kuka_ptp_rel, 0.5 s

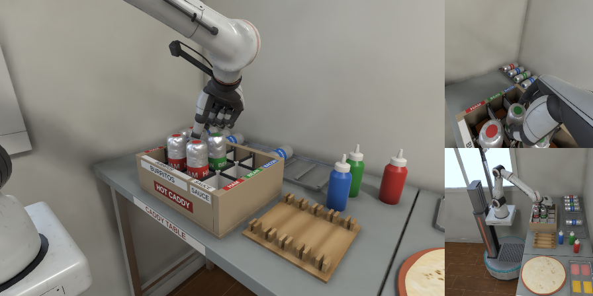R joints 27 8 110 26 79 -93, 532 -38 1046, -20 35 -92, 86 50 0, 31, tips 21 31 177, 21 102 178, 9 64 89, -14 61 79, -31 60 72. Torso joints 502. Base. Camera 96 -541 1263, 67 64 -36, 69 -73 -1

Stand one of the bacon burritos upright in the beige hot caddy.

PTP_REL {A1 0.01, A2 -0.90, A3 -1.04, A4 -1.19, A5 1.63, A6 0.96}
GRIP(37.6)
SET_thumb({thumb_x 0.0, thumb_y -4.4, thumb_z 0.0})
SET_index({index_x 0.0, index_y 3.3, index_z 0.0})
SET_middle({middle_x 0.0, middle_y -2.3, middle_z 15.1})
SET_ring({ring_x 0.4, ring_y -4.3, ring_z 13.1})
SET_little({little_x 1.0, little_y -3.5, little_z 9.8})
